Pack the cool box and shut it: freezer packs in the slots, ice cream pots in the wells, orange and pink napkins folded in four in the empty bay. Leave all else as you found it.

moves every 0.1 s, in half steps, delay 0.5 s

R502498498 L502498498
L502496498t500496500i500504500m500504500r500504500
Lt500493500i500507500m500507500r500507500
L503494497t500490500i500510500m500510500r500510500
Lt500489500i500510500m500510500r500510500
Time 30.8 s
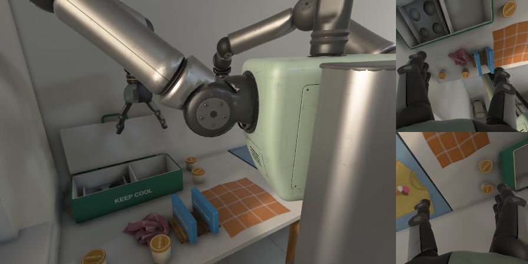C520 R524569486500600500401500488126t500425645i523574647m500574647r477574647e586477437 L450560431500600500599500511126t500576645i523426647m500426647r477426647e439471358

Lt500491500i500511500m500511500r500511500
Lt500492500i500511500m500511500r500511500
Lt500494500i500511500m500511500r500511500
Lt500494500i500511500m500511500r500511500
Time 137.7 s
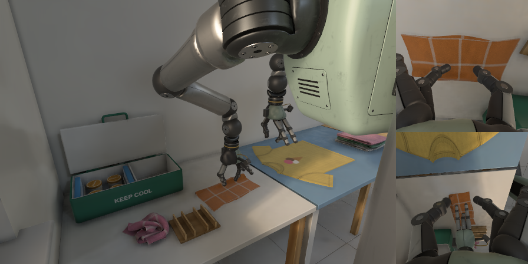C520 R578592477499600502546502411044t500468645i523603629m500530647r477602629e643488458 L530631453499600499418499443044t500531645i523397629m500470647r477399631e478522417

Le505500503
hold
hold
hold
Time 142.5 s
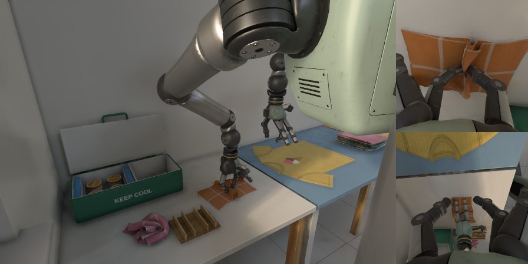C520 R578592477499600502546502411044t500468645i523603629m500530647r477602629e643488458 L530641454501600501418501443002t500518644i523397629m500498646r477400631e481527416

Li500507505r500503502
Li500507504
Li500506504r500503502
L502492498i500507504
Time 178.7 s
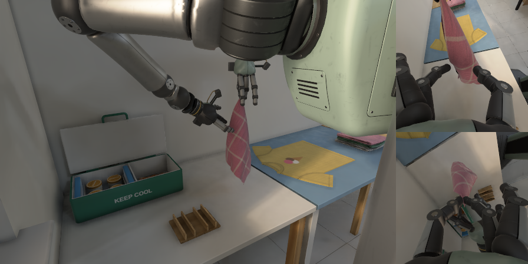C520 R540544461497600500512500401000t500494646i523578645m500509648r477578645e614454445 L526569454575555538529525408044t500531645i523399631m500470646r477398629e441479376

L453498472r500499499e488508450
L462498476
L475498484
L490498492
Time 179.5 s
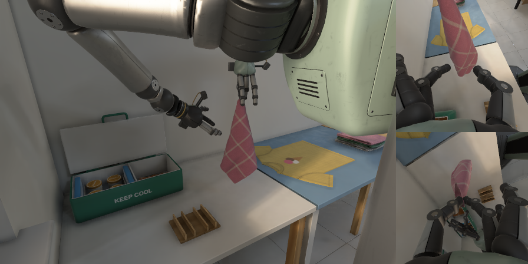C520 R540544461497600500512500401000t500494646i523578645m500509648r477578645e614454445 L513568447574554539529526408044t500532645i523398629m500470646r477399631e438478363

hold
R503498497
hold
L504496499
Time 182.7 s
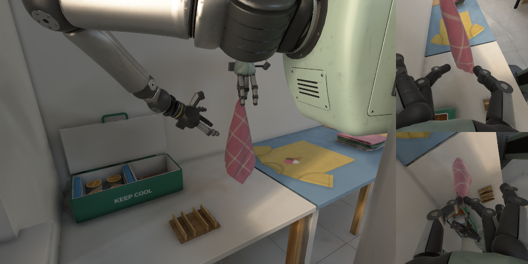C520 R540544461497600500512500401000t500494646i523578645m500509648r477578645e614454445 L511568446574555538529525408044t500532645i523398629m500470646r477399631e438478361

hold
hold
hold
hold
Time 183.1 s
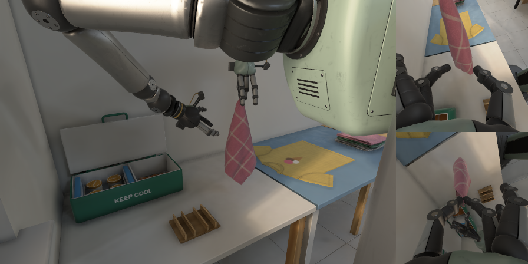C520 R540544461497600500512500401000t500494646i523578645m500509648r477578645e614454445 L511568446574555538529525408044t500532645i523398629m500470646r477399631e438478361

hold
hold
L498498498502502500500
L495500497505502503500
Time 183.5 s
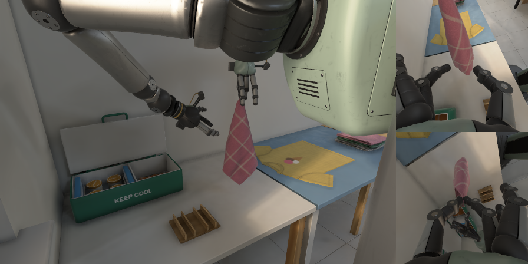C520 R540544461497600500512500401000t500494646i523578645m500509648r477578645e614454445 L511568446574555538529525408044t500532645i523398629m500470646r477399631e438478361

L491500494511504506500e500496498
L488502491514506509500e499492494
L484504490516506512500e500496492
L480504490518506512500e499496485
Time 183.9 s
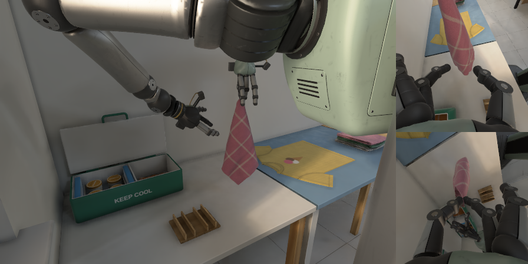C520 R540544461497600500512500401000t500494646i523578645m500509648r477578645e614454445 L511568446574555538529525408044t500532645i523398629m500470646r477399631e438478361

L476504489522508513500e499498484
L474506486525510516500e499498484
L475508484526512520500e499498484
L475508484528512520500e499504477
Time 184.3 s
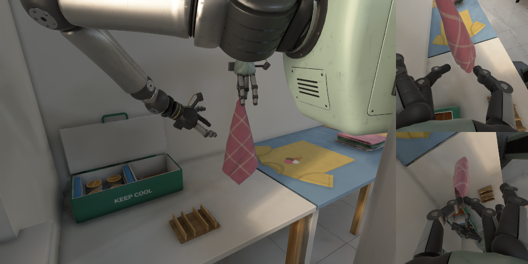C520 R540544461497600500512500401000t500494646i523578645m500509648r477578645e614453445 L509569445573555540525533409044t500532645i523398629m500470646r477399631e438478360

L475510482532514521500e499506477
L476512480534514524500e499506475
L478512479533516526500e498512469
L482514480533516528500e498512471
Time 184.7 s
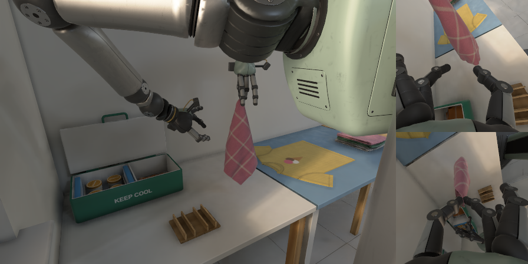C520 R540544461497600500512500401000t500494646i523578645m500509648r477578645e614454445 L503571444570555545515550415044t500532645i523398629m500470646r477399631e438477355

L484514478537518528500e499516475
L489516477536520530500e500520473
L494518480536520530500e500526473
L498518479536520530500e500526473
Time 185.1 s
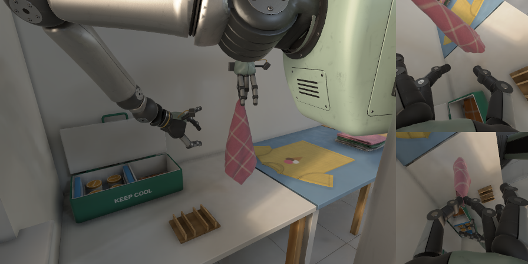C520 R540544461497600500512500401000t500494646i523578645m500509648r477578645e614454445 L497574441566555551497570429044t500532645i523398629m500470646r477399631e437477350

L503518478536520532500e501528478
L508518481536522532500e500524482
L512520482536524532500e500530490
L514520483536522534500e500528490
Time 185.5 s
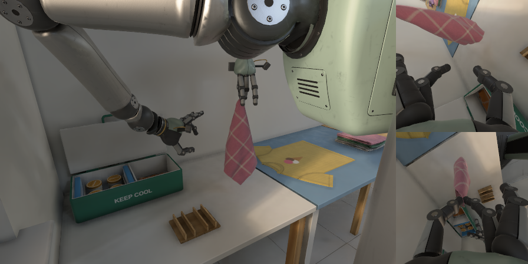C520 R540544461497600500512500401000t500494646i523578645m500509648r477578645e614454445 L492577436561554558473583451044t500532645i523398629m500470646r477399631e437480344

L520520484534522534500e500526492
Re494502501 L522518484532524533500e501526494
Re494500501 L524518485530524533500e501526496
R503498497 L525514487530522531500e502522500
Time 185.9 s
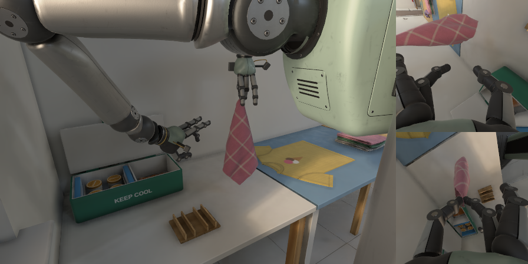C520 R540544461497600500512500401000t500494646i523578645m500509648r477578645e614454445 L492581433558551563448583481044t500532645i523398629m500470646r477399631e437485339

L526516485529522529500e501522506
L525516487527522528500e503518505
L523514489526522530500e501518506
L522510490525520528500
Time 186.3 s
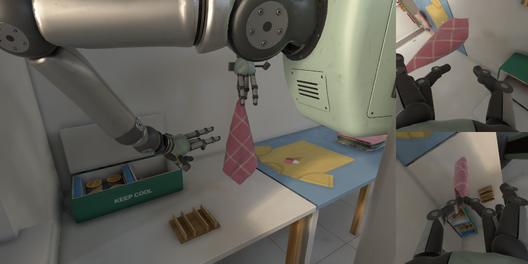C520 R540544461497600500512500401000t500494646i523578645m500509648r477578645e614454445 L496586429557549566428568512044t500532645i523398629m500470646r477399631e437490337

L523510489521518525500
L521508490520516523500
L519508490518516520500
L516506491515514517500
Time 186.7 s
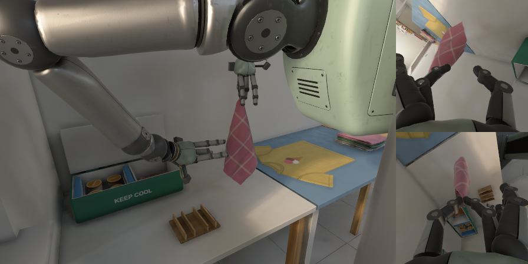C520 R540544461497600500512500401000t500494646i523578645m500509648r477578645e614454445 L500590427557547567419545537044t500532645i523398629m500470646r477399631e437494337

L512504492513512515500
L509504494512510513500
L509504496508508510500
L507502495507506508500e499504504
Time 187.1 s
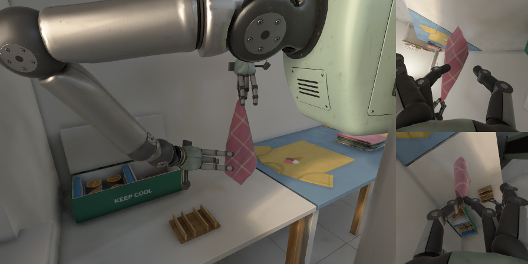C520 R540544461497600500512500401000t500494646i523578645m500509648r477578645e614454445 L505593425557547567419521554044t500532645i523398629m500470646r477399631e437497339

hold
L504498499502500502500
hold
hold
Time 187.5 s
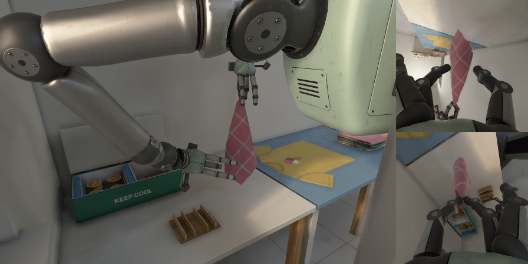C520 R540544461497600500512500401000t500494646i523578645m500509648r477578645e614454445 L507594424558547567423505563044t500532645i523398629m500470646r477399631e438499339

hold
hold
hold
hold
